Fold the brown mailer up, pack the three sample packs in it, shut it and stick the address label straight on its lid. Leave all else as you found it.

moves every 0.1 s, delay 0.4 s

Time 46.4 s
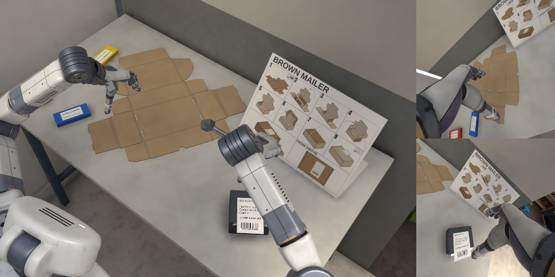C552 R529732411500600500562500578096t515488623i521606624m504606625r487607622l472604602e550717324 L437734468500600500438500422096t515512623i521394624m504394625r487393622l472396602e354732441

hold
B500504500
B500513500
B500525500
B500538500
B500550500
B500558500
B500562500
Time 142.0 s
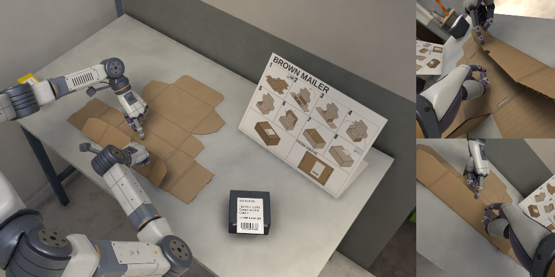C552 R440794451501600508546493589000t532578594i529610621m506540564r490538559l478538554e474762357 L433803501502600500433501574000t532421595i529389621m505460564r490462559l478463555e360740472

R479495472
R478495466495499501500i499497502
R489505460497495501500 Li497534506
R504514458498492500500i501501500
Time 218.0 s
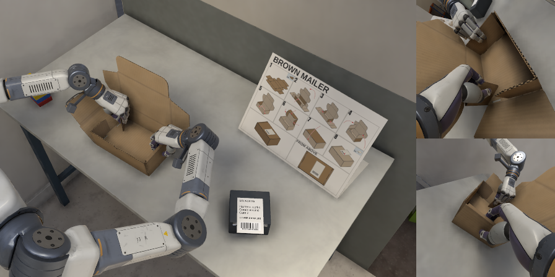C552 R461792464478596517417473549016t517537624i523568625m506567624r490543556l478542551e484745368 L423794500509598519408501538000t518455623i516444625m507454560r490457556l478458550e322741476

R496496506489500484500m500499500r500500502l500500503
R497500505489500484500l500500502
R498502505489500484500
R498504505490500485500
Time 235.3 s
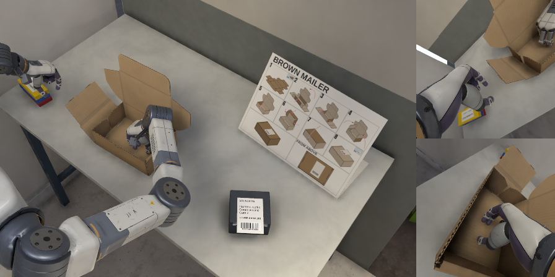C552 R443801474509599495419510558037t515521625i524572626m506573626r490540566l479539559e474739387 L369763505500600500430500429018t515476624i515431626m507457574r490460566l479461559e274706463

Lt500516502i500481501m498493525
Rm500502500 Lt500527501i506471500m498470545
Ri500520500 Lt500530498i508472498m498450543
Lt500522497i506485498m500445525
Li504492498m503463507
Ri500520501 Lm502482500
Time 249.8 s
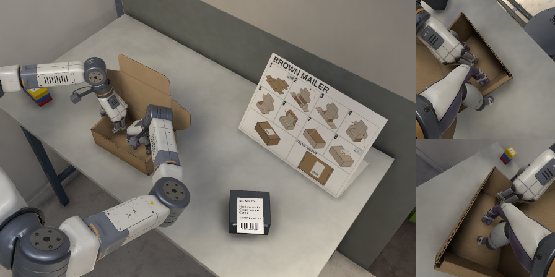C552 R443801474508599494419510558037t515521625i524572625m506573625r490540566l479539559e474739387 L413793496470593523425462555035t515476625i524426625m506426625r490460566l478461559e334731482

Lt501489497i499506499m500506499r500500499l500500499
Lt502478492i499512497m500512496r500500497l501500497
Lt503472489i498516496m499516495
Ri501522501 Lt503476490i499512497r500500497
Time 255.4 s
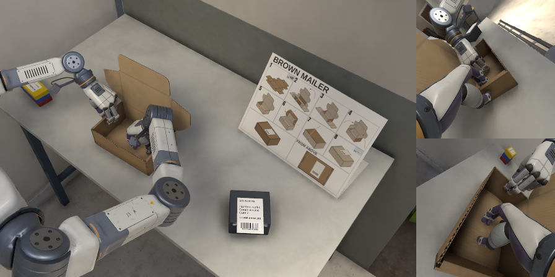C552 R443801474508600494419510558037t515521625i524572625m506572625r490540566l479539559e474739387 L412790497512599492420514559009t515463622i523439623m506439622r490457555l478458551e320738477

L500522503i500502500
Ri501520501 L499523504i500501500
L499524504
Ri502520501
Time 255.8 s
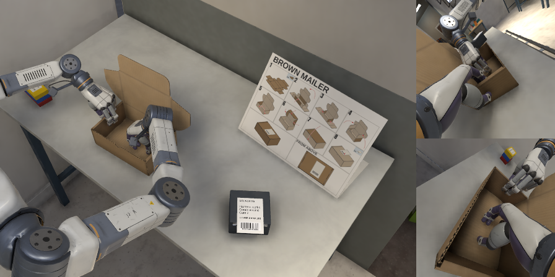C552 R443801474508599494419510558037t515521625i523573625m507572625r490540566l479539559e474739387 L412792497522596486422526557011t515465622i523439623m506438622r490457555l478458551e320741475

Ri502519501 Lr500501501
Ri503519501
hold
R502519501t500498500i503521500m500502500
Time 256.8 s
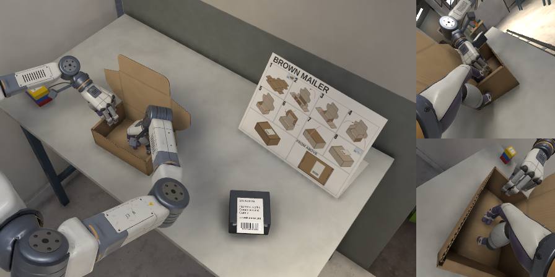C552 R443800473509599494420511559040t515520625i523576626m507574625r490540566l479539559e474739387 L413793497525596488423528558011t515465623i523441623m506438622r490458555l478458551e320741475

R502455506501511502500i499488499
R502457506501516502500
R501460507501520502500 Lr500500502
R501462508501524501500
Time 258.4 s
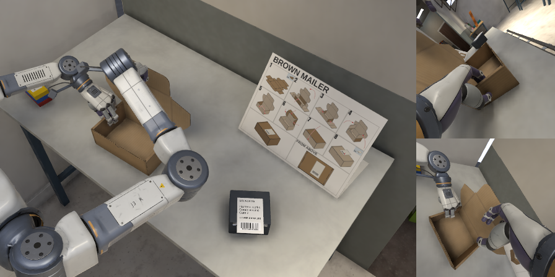C552 R442733477500600500511500599041t515519625i524574625m507574625r490540566l479539559e485709388 L412793497526596488424528558011t515465623i523440623m506438622r490457555l478458551e319741475

R523501537500511500500
R520506530500507500500
R513507520
hold
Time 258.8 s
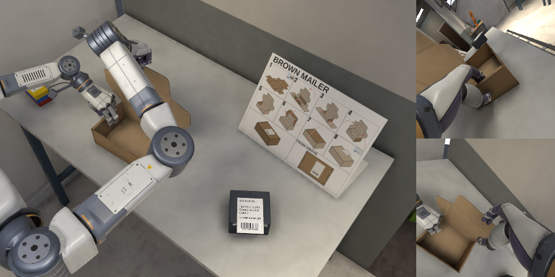C552 R446720486500600500546500589041t515519625i524574625m507574625r490540566l479539559e477699398 L412793497526596488424528558011t515465623i523440623m506438622r490457555l478458551e319741475

hold
hold
R503505505499500500500
Rt500505500i500495500m500495500
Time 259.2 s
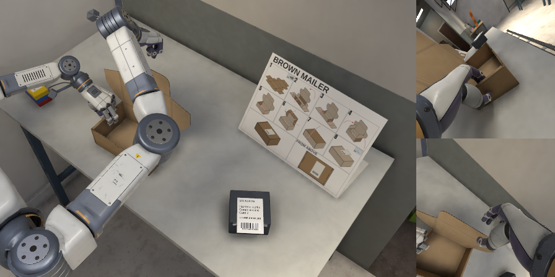C552 R453720496499600500556500583041t515519625i524574625m507574625r490540566l479539559e470696403 L412793497526596488424528558011t515465623i523440623m506438622r490457555l478458551e319741475

R502511506
R501518505t500505500i500495500m500495500
R502526505t500505500i500495500m500495500e505508497
R503529505t500505500i500495500m500495500e505510496 Lr501500501
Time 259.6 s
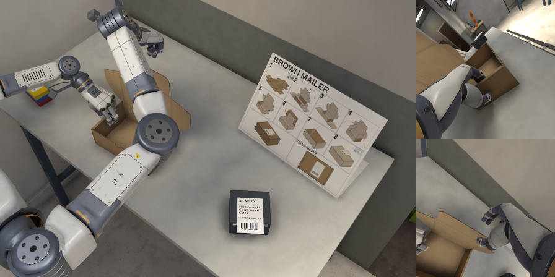C552 R453720496500600500556500583040t515519625i524574625m507574625r490540566l479539559e470696403 L412793497526596488424528558011t515465623i523440623m506438622r490457555l478458551e319741475

R502528504t500506500i500495500m500495500e504512497
R501523504t500506500i500494500m500495500e502512498
R502513505t500506500i500494500m500495500 Lr500500501
Rt500506500i500494500m500495500
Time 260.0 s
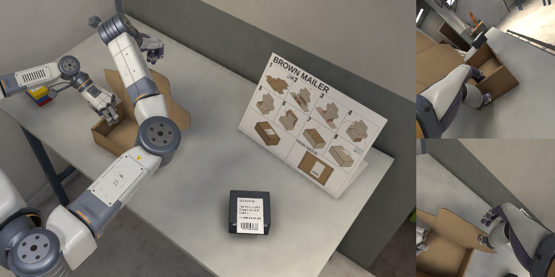C552 R453726496500600500556500583027t515525625i524567626m507567625r490540566l479539559e471699402 L412793497526596488424528558011t515465623i523440623m506438622r490457555l478458551e319741475

Rt500506500i500494500m500495500
R502504505t500506500i500494500m500495500
Rt500506500i500494500m500495500
Rt500506500i499494500m500494500
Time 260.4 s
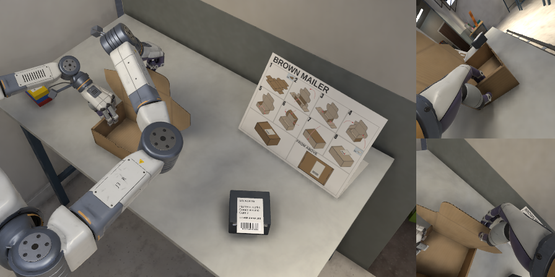C552 R453733496500600500556500583014t515532625i524560626m507561625r490540566l479539559e472703401 L412793497526596488424528558011t515465623i523440623m506438622r491457555l478458551e319741475

Rt500503499i499498499m500499499
Rt501514495i498493497m499495497r500500499l500500499
Rt503525489i497488494m499491494r500500497l500500497
Rt504533483i496486492m498488493
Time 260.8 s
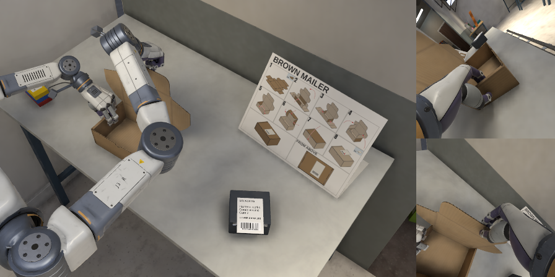C552 R453733496500600500556500583001t515538625i524554626m507554626r490540566l479539559e472703401 L412793497526596488424528558011t515465623i523440623m506438622r490457555l478458551e319741475

Rr500500497l501500497
Rt504532484i496483492m499487493r500500497l501501498
R504503504500501500500t505530485m502486493r500500497l501501498 Lr500501501
R501503501503501498500r500500497l500500498
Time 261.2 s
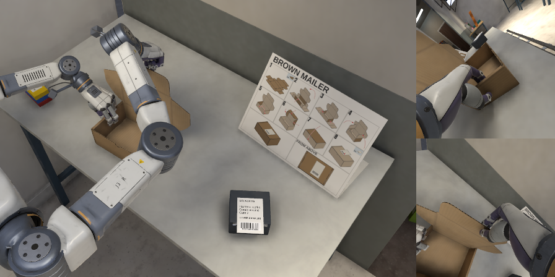C552 R453733496500600500556500583000t515540624i523553626m506553624r490540564l479539557e472703401 L412793497526596488424528558011t515465623i523440623m506438622r490457555l478458551e319741475

R497504497507500495500
R493505493510500492500t503533484i492485493r500501497l500500498 Lr500500501
R491506490513500491500
R491507489514500490500
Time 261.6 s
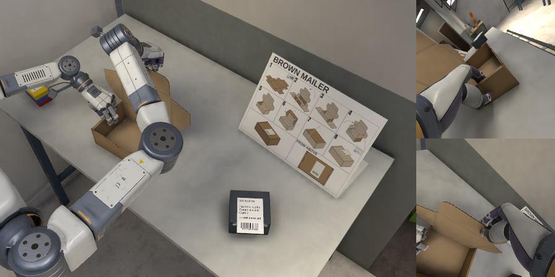C552 R453733496500600501557499582000t516540624i528552625m501552624r490540561l479540555e472703401 L413793497526596488424528558011t515465623i523440623m506438622r490457555l478458551e319741475

R491509490515500490500t502533484i491484492m503487492r499501498l500501499
R493511492515500490500
R493513493515499490500e507512491
R494516494514500490500t502531485i493481491m497488494r500502499l500501499e505511493
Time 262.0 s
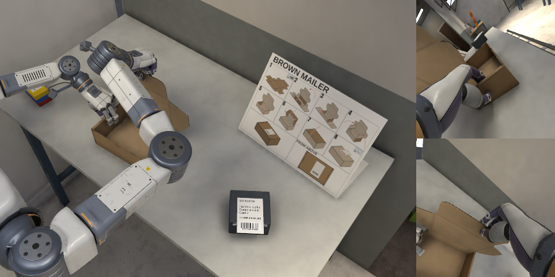C552 R450733491512598518555479580000t516540625i528551625m501552624r490541558l479540553e477706397 L413793497526596488424528558011t515465623i523440623m506438622r490458555l478458551e320741475

R495519495514500490500e503514494
R496522496513500490500e500516496
R497526498513500490500e498518497
R498530500513500490500t504529485i495482492m495485492e496520498
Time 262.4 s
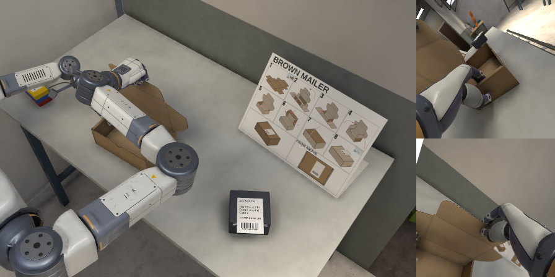C552 R446734486526588539550453573000t516541624i525553626m509553625r490542557l478541552e481711392 L413793497525596488423528558011t515465623i523440623m506438622r490458555l478458551e320741475

R500533501513500489500e495521498
R501534503513500489500e493520500
R502532504513501490500 Lr500500501
R503532505513501490500
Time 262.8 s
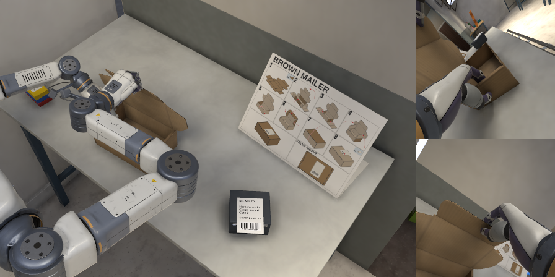C552 R444736483538572558542431559000t515544624i525555626m510555626r490543556l478542551e482715391 L412793497525596488423528558011t515465623i523440623m506438622r490457555l478458551e320741475

R505534507512500490500
R506533509509500492500t504531484m504483491
R506530509506500495500 Li499500499
R504523508501500498500e493516498
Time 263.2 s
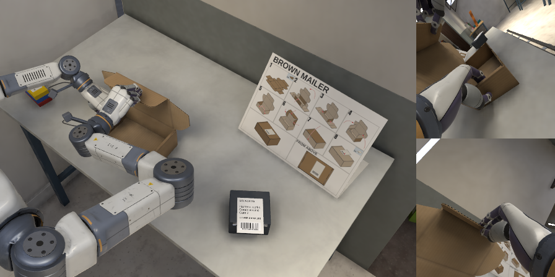C552 R443745481549548573528412539000t514541624i525554626m501556626r490543556l478542551e479725391 L412793497525596488423528558011t515465623i523440623m506438622r490457555l478458551e320741475

Re497510498
R502516507495500502500
R502515508 Li501500500
Rt502524489i495485494m499485493
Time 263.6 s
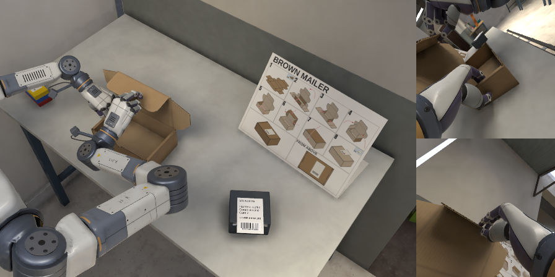C552 R444750482553531579518405525001t517542624i526557627m506558626r490543556l478542551e476730391 L413793497525596488423528558011t515465623i522440623m506438622r490457555l478458551e320741475

Rt500508497i498495498m500495498
R502515507t500499500i500501500m500501500
Rt500497500i500502500m499502500
Rt500495500i499503500m499503499
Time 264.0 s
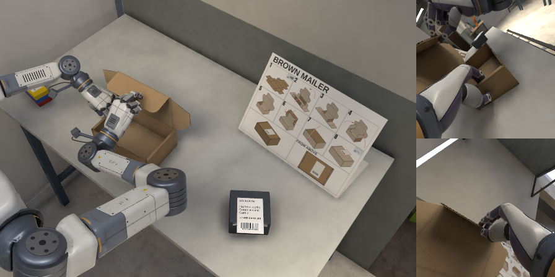C552 R444750482553529579518404523001t517542624i527557627m507559626r490543556l478542551e475732390 L413793497525596488423528558011t515465623i523440622m506438622r490457555l478458551e320741475

Rt499483499i499512498m499513498r500498504l501498502
Rt499475499i498521497m499517497r500499503l500499503
Rt499481500i498518497m499519497r500498507l501498506
Rt499491500i497513496m500514498r500500504l500500504
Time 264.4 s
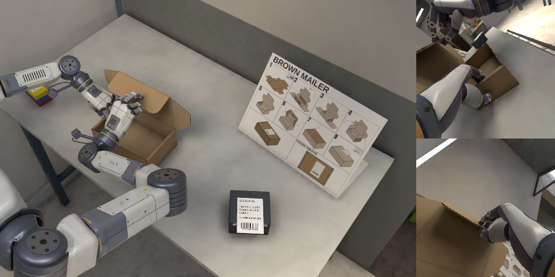C552 R444752482553532579519405526009t517538625i527561628m507563627r490543556l478542551e475733390 L413793497525596487423528558011t515465623i523440622m506438622r490457555l478458551e320741475

Ri496505497r500500504l500500502
Ri496500498r500500502l500500502
Ri498496500m500499500r500500502
R502503504i498495501m500496501
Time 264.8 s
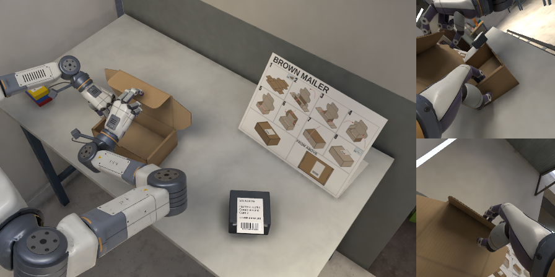C552 R443753483553533578519406528054t515516624i525584624m506585624r490541562l479540556e475733390 L413793497525596488423528558011t515465623i523440622m506438622r490457555l478458551e320741475

R499497499i499493502m500495501r500500502l500500501e502503496
R495490493i499492502m500494501r500499501e504507492
R493486490i500492502m500495501r500499501e504506492
R492486490i501493501m500495501l501499501e503506493
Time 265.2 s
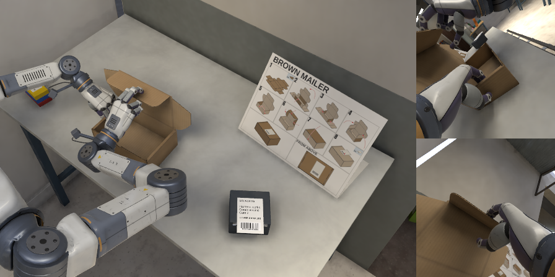C552 R443753483553534578519406528055t515516624i521586623m506587624r490541565l478540558e475732390 L413793497525596488423528558011t515465623i523440622m506438622r490457555l478458551e320741475

R492486490m500496500e502509492
R492487491i501497500e501511492
R496492496i502498500e500508494
Ri502501500
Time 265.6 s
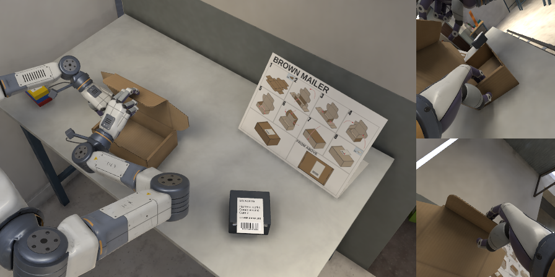C552 R441748478553534578519406528049t515516624i520578625m506581625r490540566l478540559e476734388 L413793497525596488423528558011t515465623i523440622m506438622r490457555l478458551e320741475

Ri502502500
Ri501503500
hold
R502503504
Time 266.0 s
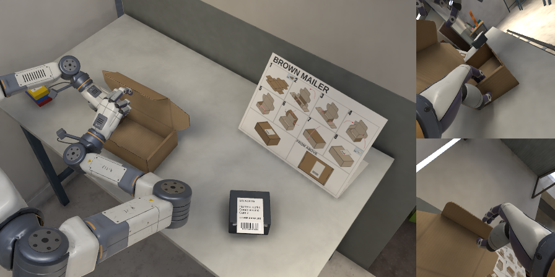C552 R437742474553534578519406528045t515516624i522574625m506578625r490540566l479539559e477738385 L413793497525596488423528558011t515465623i523440622m506438622r490457555l478458551e320741475

R506503502500500504500 L498521502t500515501i500488502m500488502r499500504l500502503
R513504497500499510500 L498517502t500517502i501486503m500486503r499501505
R522504491500497517500 L499514501i501487502m500488502r500502510l501502506
R530504485501496523500e524502467 L500510500t500508501i500493501m500494501r500501507l501500504
R535504481502496527500e526500461 L501507500r500500507l501500502
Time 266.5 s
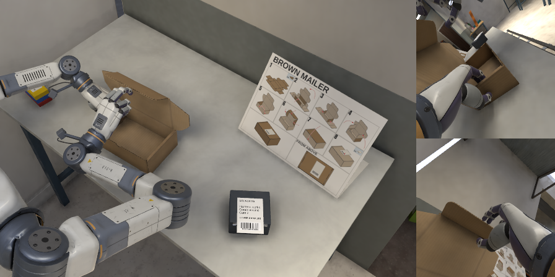C552 R437742474553534578519406528046t515516624i524577625m506578625r490540566l479539559e477738384 L413793497525596488423528558012t515465623i523439622m506438622r490457555l478458551e319741475

R536504480502496529500e526499456 L502503499r500500508l500500502
R536504480502496529500e525497452 L502495499500500506500r500499508
R534504480502496529500e523495451 L502484499504498509500r500500508l500500502
R533504480502495528500e520492450 L501469500508496514500m500499500r500500503
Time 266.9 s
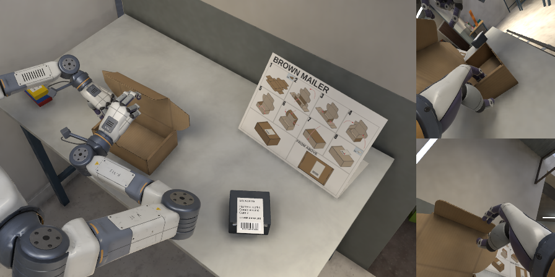C552 R446744468539545580542414528047t515516624i524577625m506578625r490540566l479539559e486739372 L411792498524596487423527557043t515482625i523424625m506424625r490459562l478460556e319741476

R532505482502495528500e517490451 L498458500511495518500i501499500r500500499
R531507487502496528500e513489455 L493457504510492517500r500500498l501501501
R531508492502496529500e510488460 L484466510508488514500r500500498
R529509497502496528500e508488466 L473479517505485508500r500500498
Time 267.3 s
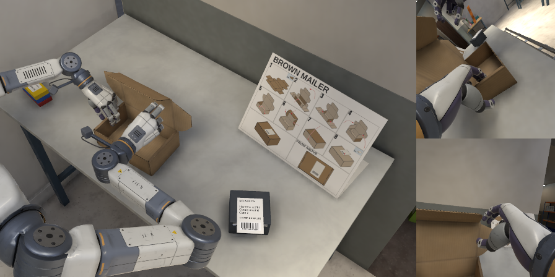C552 R460746460512554583572438530047t515516624i524577625m506578625r490540566l479539559e496737351 L412788498515598490420518556045t515484625i523424625m506424625r490459571l478460558e318735478

R528511500501495528500 L463489523503481503500
R526512504501495528500 L457496526501479500500r500500498
R525513507502496529500 L455499527500478499500r500500498
R525514510502496529500 L455499527500478498500
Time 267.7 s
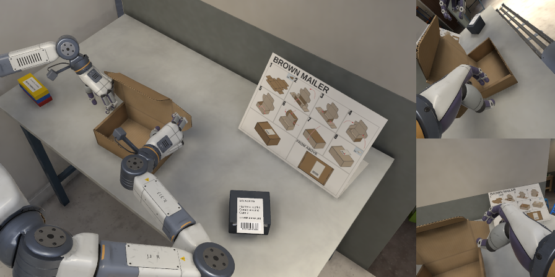C552 R470748456488552585588466533047t515516624i524577625m506578625r490540566l479539559e499733338 L408774500495600503412495548046t515484625i524423625m506423625r490459569l479461559e316726481

R526515511502496529500 L454499528500477498500
R522513510502496525500 L454499527500477498500
R517511508501497520500 L454499527500478498500
R511507505501498513500 L454499528500478498500
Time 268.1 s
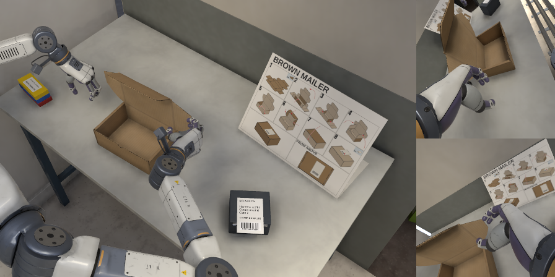C552 R480752457464540584592503538047t515516624i524577625m506578625r490540566l479539559e501730329 L391770510492600503403492521046t515484625i524423625m506423625r490459567l479461559e301721478

R505503503501499506500 L454499528501477498500
R501501501 L455498527501477498500
R500500500 L454498527500478498500
L454499527500478498500
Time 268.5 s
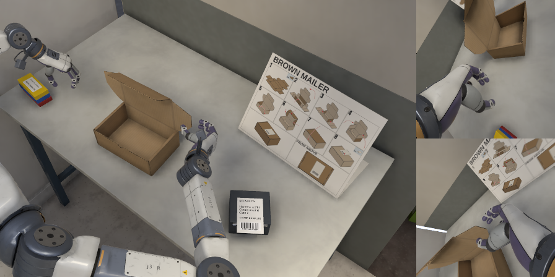C552 R489757461447520583582536544047t515516624i524577625m506578625r490540566l479539559e502727330 L370770523495600501401495485046t515484625i524423625m506423625r490459567l479461559e284713470

L455499527500478499500
L460499524501480499500
L467499519501484499500
L478500513500489499500
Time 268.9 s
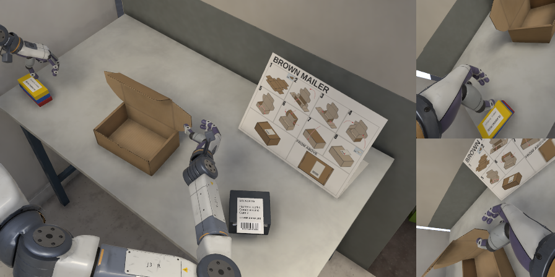C552 R490757462446517582581538545047t515516624i524577625m506578625r490540566l479539559e502727330 L351769534498600500411498454046t515484625i524423625m506423625r490459567l479461559e276707464

L490500506500495500500
hold
hold
hold
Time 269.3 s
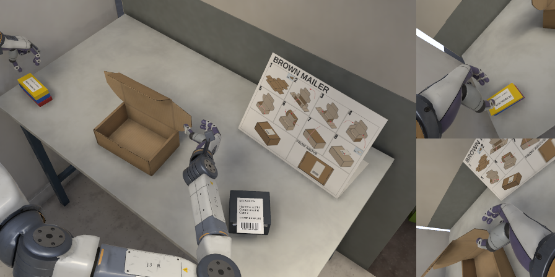C552 R490757462446518582581538545047t515516624i524577625m506578625r490540566l479539559e502727330 L337768543500600500425500433046t515484625i524423625m506423625r490459567l479461559e273703462

hold
hold
R499499498 L500499499
R499499497 L500498497
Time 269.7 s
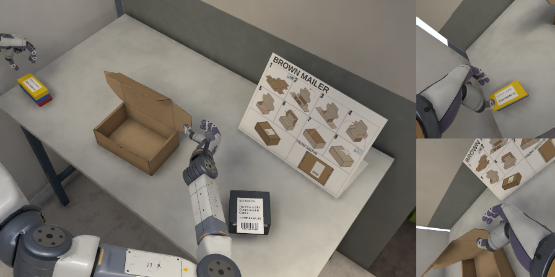C552 R490757462446518582581538545047t515516624i524577625m506578625r490540566l479539559e502727330 L334768544500600500429500430046t515484625i524423625m506423625r490459567l479461559e272703462

R499498496 L499498497
hold
hold
hold
hold
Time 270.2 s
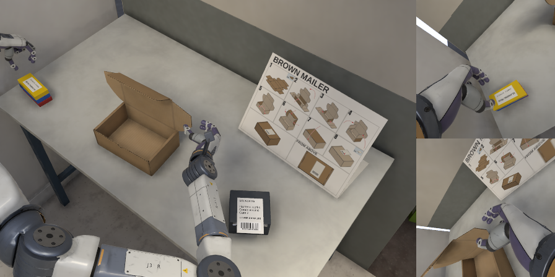C552 R489757461446518582581538545047t515516624i524577625m506578625r490540566l479539559e502727329 L334768543500600500429500430046t515484625i524423625m506423625r490459567l479461559e272702461

Lt500502500i499497501m500499501r500501500
Lt500510501i499489502m500493502r500503508l500501503
Lt500520500i498483501m499483501r499494533l501501520
Lt500522499i498477498m498478500r496461553l498482543
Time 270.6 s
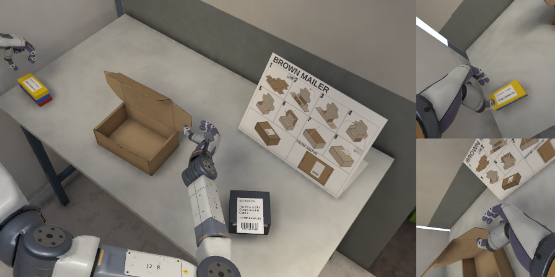C552 R489756461446518582581538545047t515516624i524577625m506578625r490540566l479539559e502727329 L334768543500600500428500430046t515484625i524423625m506423625r490459567l479461559e272702461

Lt500519498i498485498m498479499r498434544l493446543
Lt500511498i499491498m499487499r499448522l491437523
Li499496499r501469502l495457502
Lr500488498l499481494
L500501500t500496501i500503501m500503500r500499498l501501501
